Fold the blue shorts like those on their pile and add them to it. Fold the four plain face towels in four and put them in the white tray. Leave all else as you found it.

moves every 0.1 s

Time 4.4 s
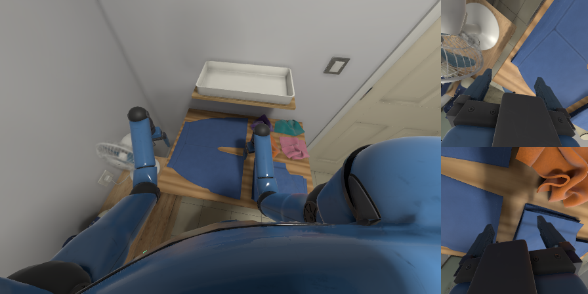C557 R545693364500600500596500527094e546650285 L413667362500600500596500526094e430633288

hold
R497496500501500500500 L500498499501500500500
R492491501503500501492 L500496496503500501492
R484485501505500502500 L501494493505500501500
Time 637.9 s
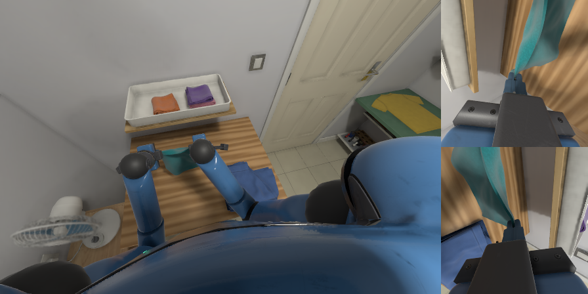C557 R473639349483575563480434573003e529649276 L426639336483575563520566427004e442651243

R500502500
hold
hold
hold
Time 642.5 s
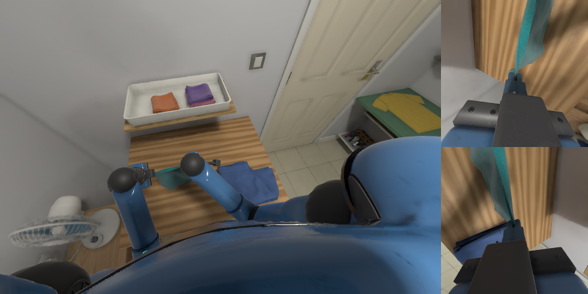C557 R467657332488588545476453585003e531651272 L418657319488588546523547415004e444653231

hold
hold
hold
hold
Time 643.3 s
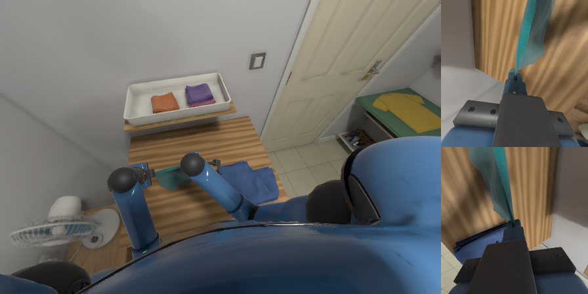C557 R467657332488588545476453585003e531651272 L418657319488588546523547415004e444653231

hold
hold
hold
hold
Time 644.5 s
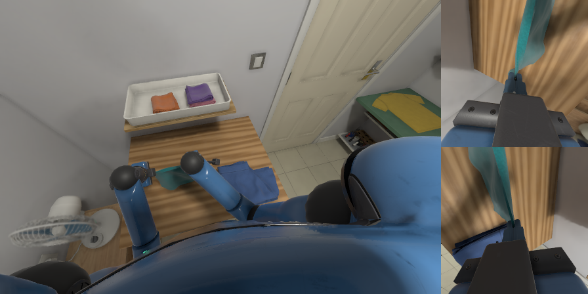C557 R467660335488589544476454586003e531651272 L417659321488589544523545414004e443653232

R498512510498500499500 L497512510498500500500
R497514511497500499500 L497515512497500499500
R497516513497500499500 L496516513497500499500
R497517514497500499500 L496517514497500499500
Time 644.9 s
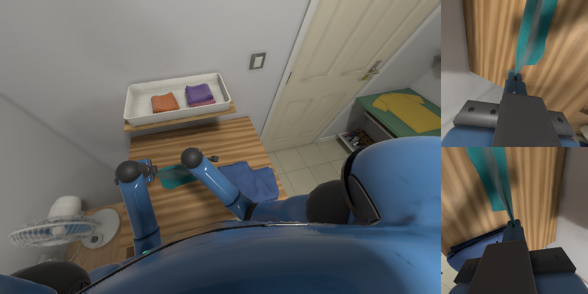C557 R465666340489591540476459588003e529650274 L416666326489591540524542412004e442653236

R496517514497500500500 L496517514497500499500
R497517515497500499500 L496517514497500500500
R497517514497500499500 L496516514497500500500
R497516514497500499500 L496516514496500499500
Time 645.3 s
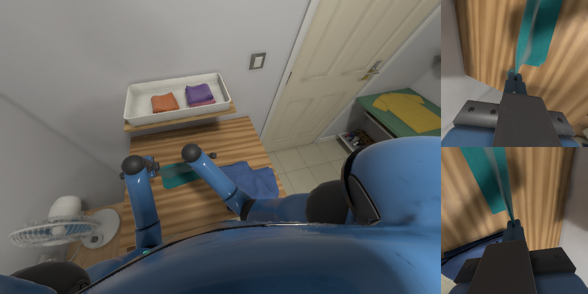C557 R464673345490593536475463589003e527649278 L414673332490593536524537410004e440652241

R496516515497500500500 L496516515497500499500
R496516515497500500500 L496517515498500500500
R496515515498500499500 L496516515498500500500
R496516516498500499500 L496515515498499499500
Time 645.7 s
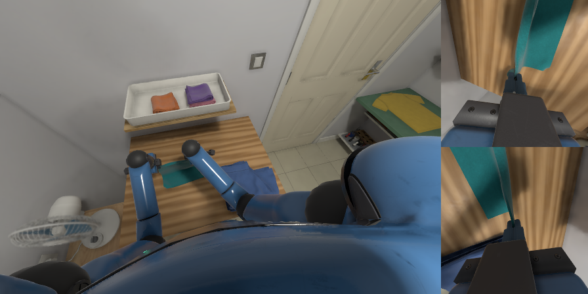C557 R462682353492594532475467591003e524647282 L412681340491594532525533409004e439651247

R496516516498500500500 L496515516498499499500
R496515516498500500500 L496515516498500500500
R496515516498500500500 L496515516498500500500
R496515516 L496515516498500500500
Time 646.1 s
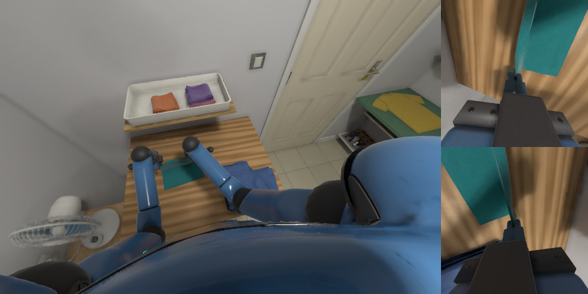C557 R460689360492595529475470592003e521645287 L410689347492596528525530408004e437650254

R496514516499500499500 L496515516
R496514516 L496514516
R496513516 L496513516
R496512515 L496512515
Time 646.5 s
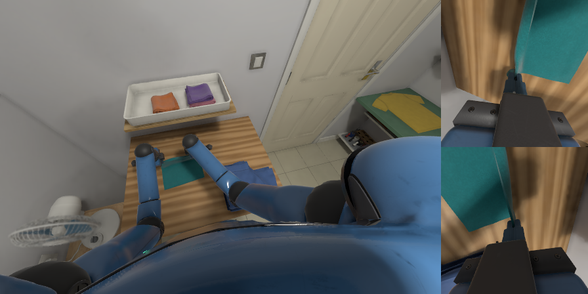C557 R458695367493596528475471592003e518642293 L408695354492596528525529408004e435648261

R497510513 L497510513
R498508511 L498509510
R498506507 L498506507
R498503505 L498504505
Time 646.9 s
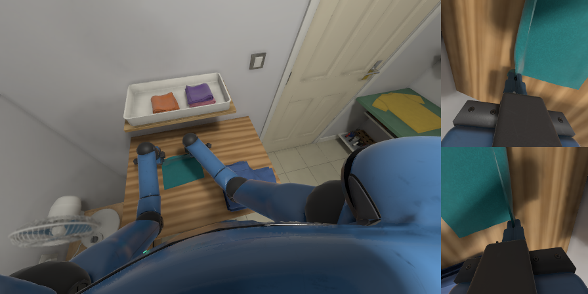C557 R457698371493596528475471592003e515640296 L407699358492596528525529408004e434646265

R500502502 L499501503
hold
R500499500
R500499500
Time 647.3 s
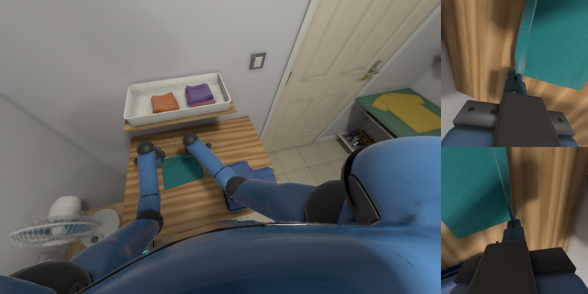C557 R456699372493596528475471592003e515639297 L407699359492596528525529408004e433646266

R500499500
R500496499500499500500 L500497498
R499492498501498501500 L500494496500499500500
R499489496501496501500 L500491494501497500500
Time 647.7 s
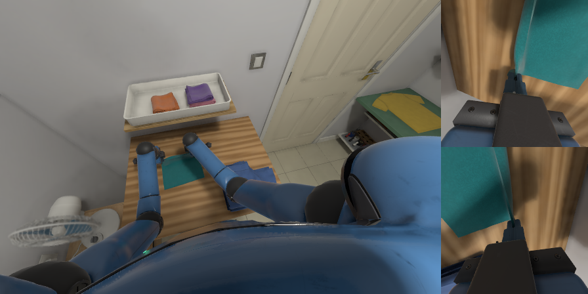C557 R456697372491595529473470591003e515640296 L407697358492596528526529408004e434646265

R499488495501496500500 L500489492501496500500
R500490494502496500500 L501490489500496500500
R502495491504496501500 L502492487501495500500
R504500488506498502500 L504496485502497501500
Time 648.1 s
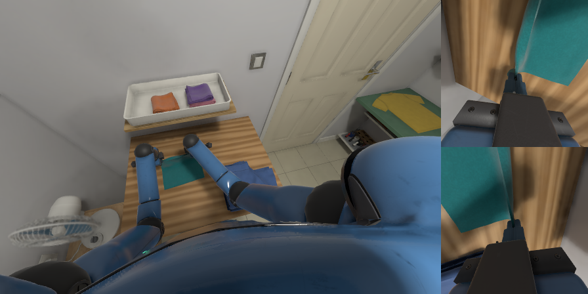C557 R456694369489594531468467589003e518642292 L407693353490595529532531410004e435648260

R505502486508500503500 L505501483504499502500
R506503483508500503500 L506504482505500502500
R507504482508500503500 L507505481505500501500
R506506483508500503500 L507506482505500501500
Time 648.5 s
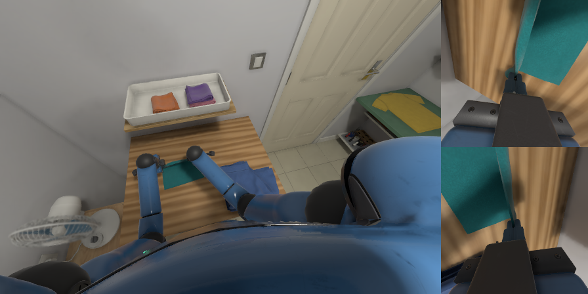C557 R459695361484589544470454583003e526648282 L410695345487592536532538413004e438651249

R505507484508500503500 L506507483504500502500
R505508486508500503500 L505508485504500502500
R505509488508500502500 L505510486505500502500
R504510489508500502500 L505512486505500502500
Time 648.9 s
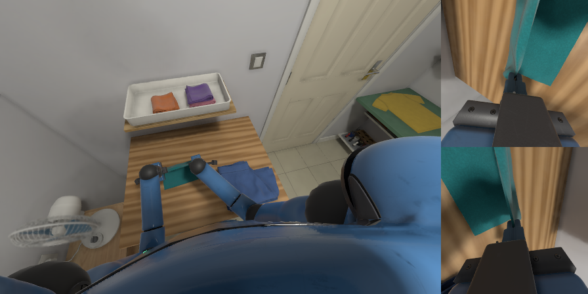C557 R461699355481582554472443577003e533651273 L413699338485589542530545416004e442652238

R504511488509499503500 L505513486505500502500
R504512488509500503500 L504513486505500502500
R504512487508500503500 L505514486505500501500
R505512487507500503500 L505514486505500501500
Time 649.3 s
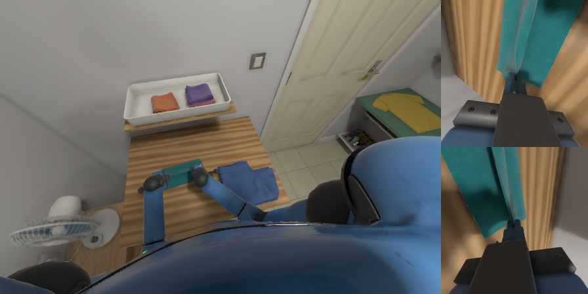C557 R463704350477574563475433569003e540652267 L415705332483586549529552420004e444652227

R505512487507500503500 L505513486504500502500
R505512486508500503500 L505511487504500502500
R505512486507500503500 L504511487504500501500
R505510487506500502500 L503509488503500501500
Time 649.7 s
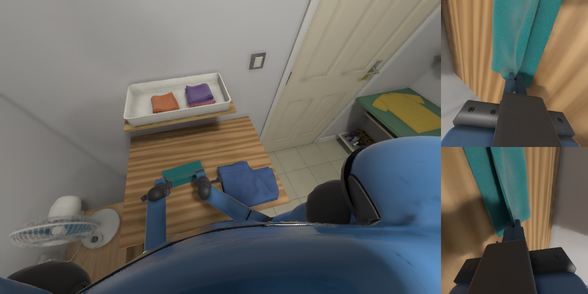C557 R465710344474566571478425562003e546653262 L417710326481582553528557423004e446651219

R504508489505500501500 L503507490502500501500
R503506492504500501500 L503506493
R502504495 L502505496501500500500
R501503498501500501500 L501502498
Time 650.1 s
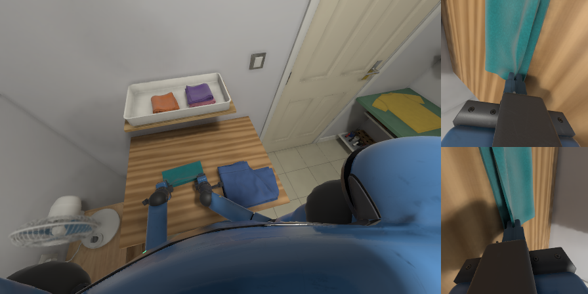C557 R466712341473562574479421558003e549653261 L418713324480581555528558424004e447651215

hold
hold
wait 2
R501499500 L499500499
hold
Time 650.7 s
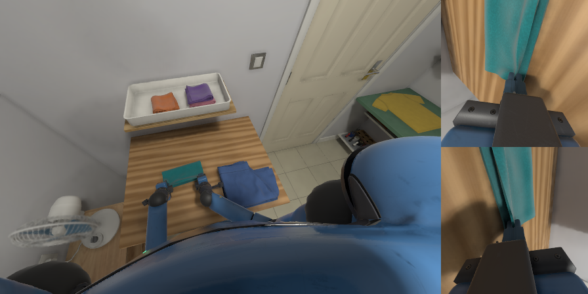C557 R467712341473561574479421558003e550653260 L418713323480581555528558424004e447651215

R501500500500500500510 L500500499501500500510
R501498500 L500498499501499500509
R501497500500500500519 L499497500500499500518
R500496500 L499496500
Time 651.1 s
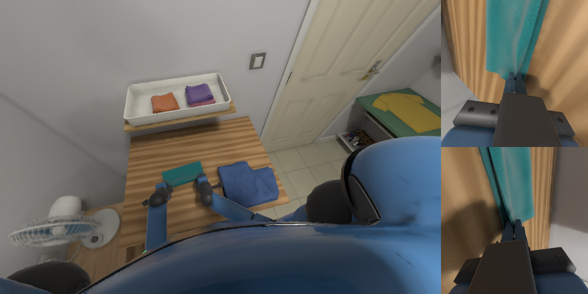C557 R467711341473562574479421558014e550652260 L418712323480581555528559424004e447650214

R500496500 L500496500
hold
hold
R500499499 L500499499
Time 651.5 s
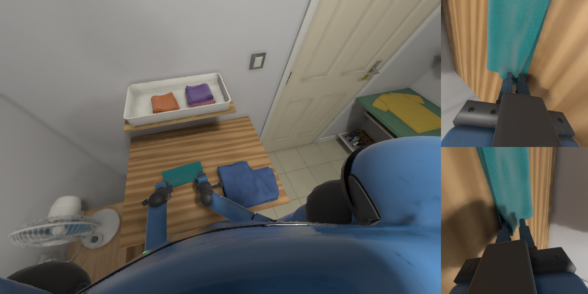C557 R467711341473561574479421558022e550652260 L418711323480581555528559424020e447650214

R500499498 L501498499500500501510
R501498496 L501497498
R502498496 L501496497
R502497495 L501495496
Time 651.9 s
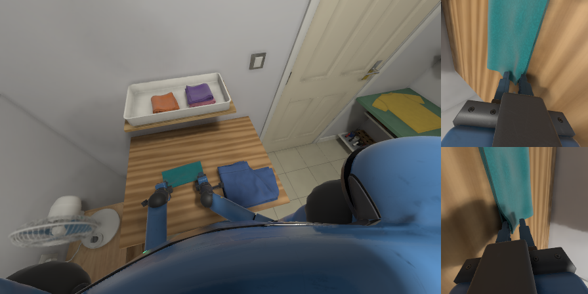C557 R468710339473561574479421558022e551652260 L418710322479581555528559424023e447650213

R501496494500500500503 L502494495
R502495493 L502494495
R502495494 L502493495500500500503
R502494495 L501492496
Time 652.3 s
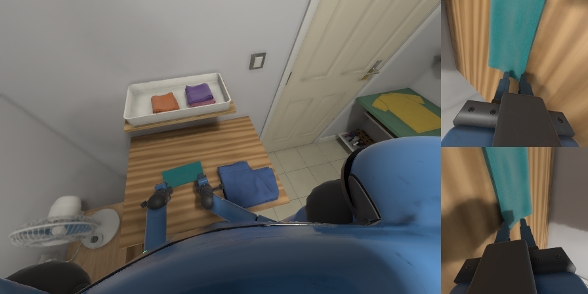C557 R468708337473561574479421558025e554652259 L419707320479581555528559424023e448649210

R502493495 L501492497500500499504
R502492496498502501500 L500492498500498498500
R502491498496504502504 L500492498499496497506
R504490500494507503500 L499491499499493494500
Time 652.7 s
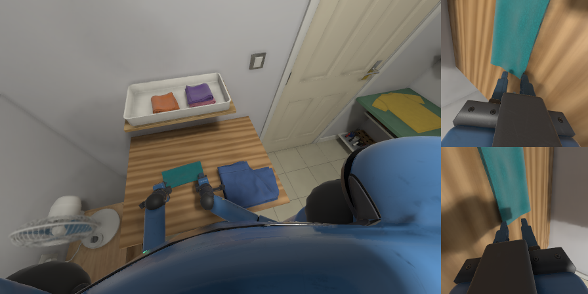C557 R469704335475564573483423562029e555652258 L419703319480582554533557425029e448649209

R505490501491510504500 L497491500499490492503
R506489502489511505500 L495490501498488491500
R508488502489511505505 L494490501498488491500
R510488502490511505500 L494490502498488491500
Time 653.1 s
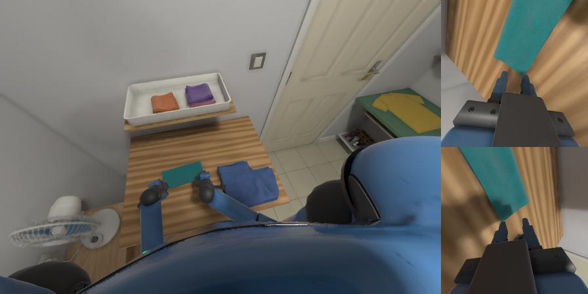C557 R473699336481573565500434575034e554652258 L417699319483586549553550432032e448650213

R511487503490510505500 L494491501498488491505
R512487504490510505500 L493492502498488492500
R513487504490511504505 L494493502498489492500
R513488504490511504500 L495494503499489491500
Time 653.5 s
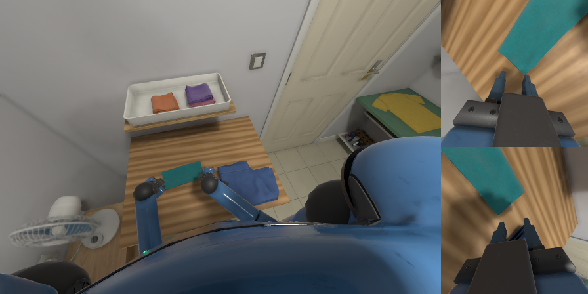C557 R478693337485582556517447583039e552652258 L414695320486589544571540442037e448651218

R513488505490511505500 L496496503498488491503
R515489505491511505500 L497498504497488492500
R516490506493511505500 L498500504497488493500
R518490507494512505500 L499500504496488493500
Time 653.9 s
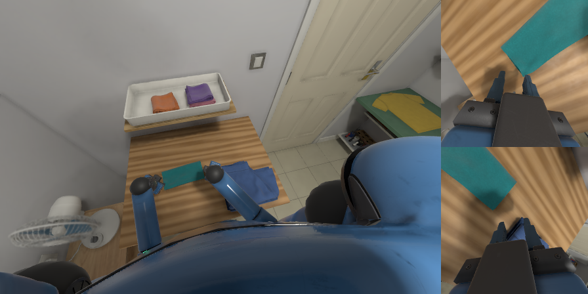C557 R485689340487587547535459584039e550652259 L413695321489592538585528455040e446652224

R520489508495512505503 L500501503495488493500
R522490510496512505500 L500501504495488494500
R525491512496512505500 L500502504495488494503
R527491513496512505500 L500503505495487493500
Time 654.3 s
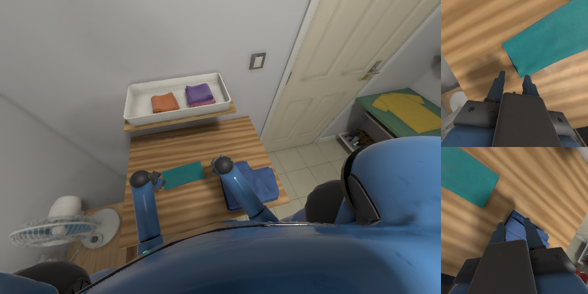C557 R495684345488589543553469579042e550652258 L413696323493595529594516470040e444653231

R529490513496511505500 L500503505495487493500
R531490514496511505500 L500503505495488494500
R533491516495512505500 L501504506495488494500
R535491517495512505500 L502504507495488493500
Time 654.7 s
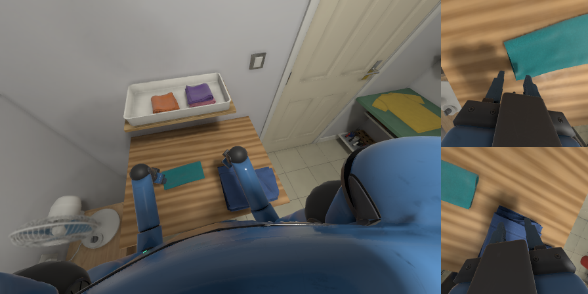C557 R509680352488591539568480570042e548653260 L414698326498598521599505488043e441652238

R537491518496512505503 L502505507495488493500
R538492518496512505500 L501506507496488494500
R539492518496511505500 L502507507496488494503
R537493517496510504500 L503507506496489494500
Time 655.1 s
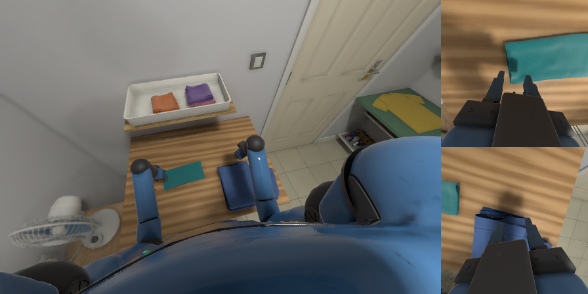C557 R526677360486593535581490558045e546653265 L414701329504599515600495507043e439652245

R534494516497510504500 L503507506496490495500
R531495515497509503500 L502506506496492495500
R528496514497508503500 L503506505497493496500
R524496512498506502500 L502505505498493497500
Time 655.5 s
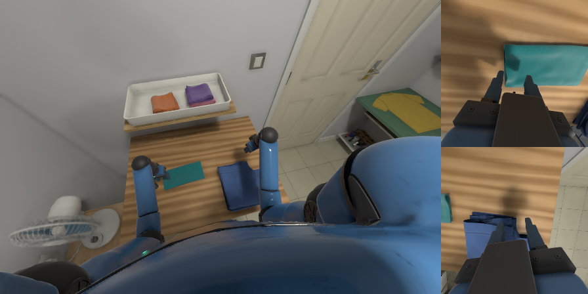C557 R539675366485594532588497548045e547652273 L415704332509599510597489520046e437651250

R521496509498505502500 L502504504498494497500
R516497507498504502500 L502503503498496497500
R512498506499503501500 L501503502499497498500
R507499503
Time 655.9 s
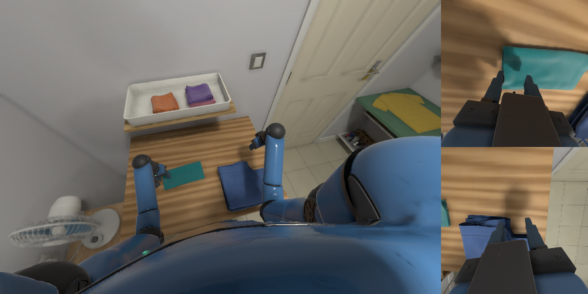C557 R545674369485594531590500543045e548651278 L416705333512599509595486526046e436650253

hold
hold
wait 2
L499505500499499499500
L498511500499498498500
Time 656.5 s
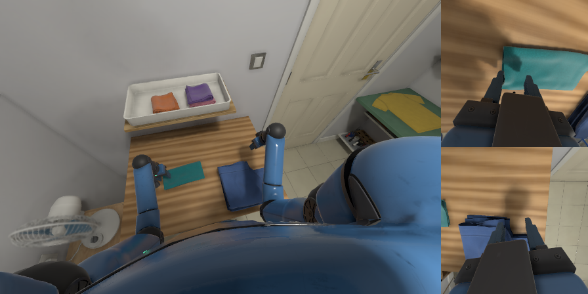C557 R546674369485594531590500543045e548651278 L416706333513599508595486527046e436650253

L497514501498497498500
L497514501498497498503
L497513501499497498500
L497511501499497498500
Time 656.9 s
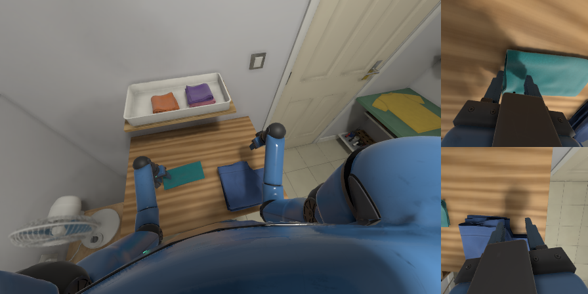C557 R546674369485594531590500543045e548651278 L415712333516599507593483531049e434649255

L499506500499498499500
hold
L500500500
hold
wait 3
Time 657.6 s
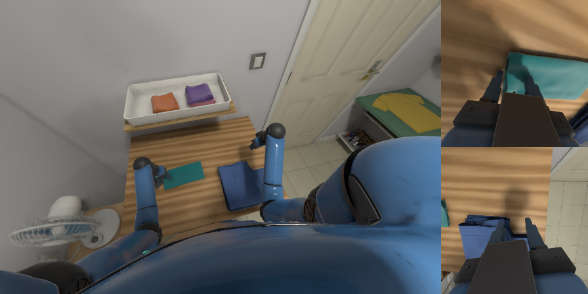C557 R546674369485594531590500543045e548651278 L414714333516598506593482533049e434649256

L500501500
hold
hold
L500500500
L500501500
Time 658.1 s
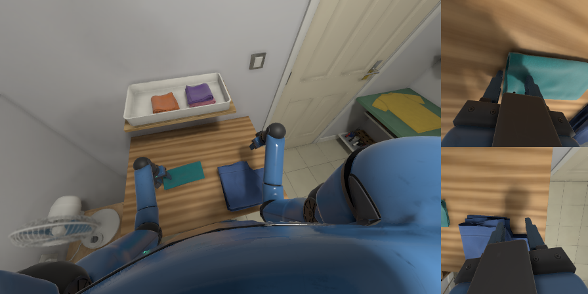C557 R546674369485594531590500543045e548651278 L414715333516598506593482533049e434649256

hold
hold
L501501500500500500496
L502501500
L502500500
